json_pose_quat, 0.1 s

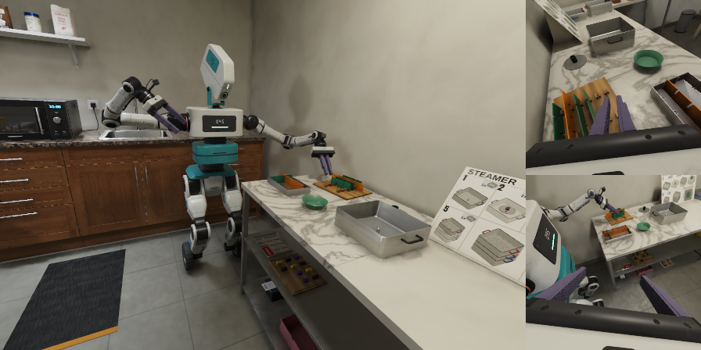R 314 -248 320, 19 73 -66, 89 -41 -20, 128. L 583 486 94, 73 -21 -65, -28 -96 -1, 16. Base. Camera 1523 -412 466, -84 44 -31, 45 89 5
{"right": {"position": [0.314, -0.248, 0.320], "rotation": [0.294, -0.789, -0.456, -0.288], "gripper": 0.128}, "left": {"position": [0.583, 0.486, 0.094], "rotation": [0.055, 0.899, -0.130, 0.414], "gripper": 0.016}, "base": [0.000, 0.000, 0.000]}

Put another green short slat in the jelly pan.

{"left": {"position": [0.601, 0.512, 0.094], "rotation": [0.022, 0.905, -0.060, 0.420]}}
